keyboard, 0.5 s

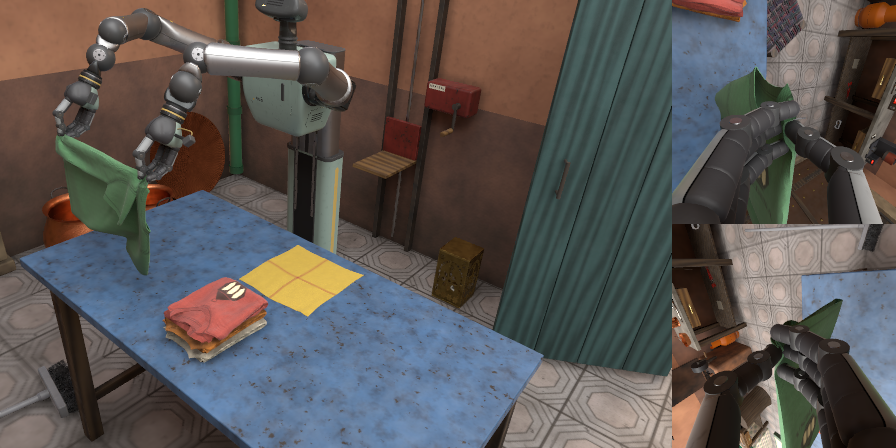R -729 555 1451, -37 81 -46, 52 59 62, 0, tips 0 -11 145, 23 -3 145, 0 6 149, -23 -2 145. L -428 556 1201, -36 82 -45, -52 -58 -63, 1, tips 0 10 145, 23 5 144, 0 -8 148, -23 0 145. Base. Camera 1716, 3 48 87, 100 -6 0

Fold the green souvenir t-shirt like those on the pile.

R> a6 f10 s8 k1 j1 L> a7 f10 s8 k1 x1
